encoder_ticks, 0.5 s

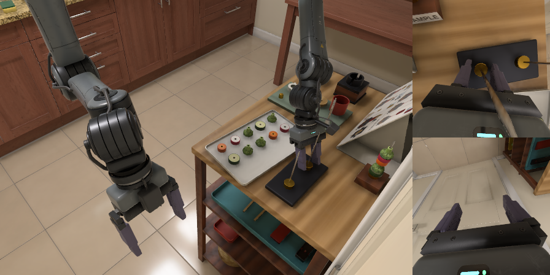R joints -4 -3 9 115 16 -91 -25, 456 -309 233, 34 0 -94, 0 100 0, 94. L joints 44 39 -91 77 -22 -28 -93, 500 213 39, 40 -13 -91, -31 -95 0, 43. Torso joints 771. Base. Camera 725 -443 760, -51 49 -71, 69 72 0
2004,2009,2145,3357,2232,1008,1760,94,2547,2490,1013,2923,1797,1727,995,43,771,0,0,2048

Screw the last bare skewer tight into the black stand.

2003,2009,2144,3357,2232,1009,1761,94,2428,2369,1240,2868,1692,1380,1431,43,771,0,0,2048
